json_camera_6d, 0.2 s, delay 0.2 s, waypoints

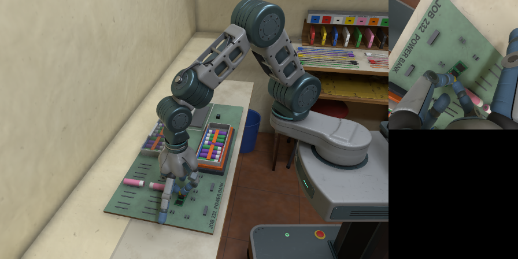R -41 174 871, 3 81 59, -94 -17 28, 1, tips 0 -10 157, 126 0 136, 0 10 158, -20 0 125. Base. Camera 686, -3 -81 -59
{"arm": {"position": [-0.041, 0.174, 0.871], "rotation": [-0.328, 0.563, -0.759, -0.944, -0.170, 0.282], "gripper": 0.001, "thumb": [0.000, -0.010, 0.157], "index": [0.126, 0.000, 0.136], "middle": [0.000, 0.010, 0.158], "ring": [-0.020, 0.000, 0.125]}, "base": [0.000, 0.000, 0.000]}

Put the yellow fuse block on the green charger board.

{"arm": {"position": [-0.041, 0.177, 0.874], "rotation": [-0.325, 0.565, -0.758, -0.945, -0.167, 0.282], "gripper": 0.001, "thumb": [0.000, -0.004, 0.154], "index": [0.126, 0.000, 0.136], "middle": [0.000, 0.000, 0.153], "ring": [-0.020, 0.000, 0.125]}, "base": [0.000, 0.000, 0.000]}
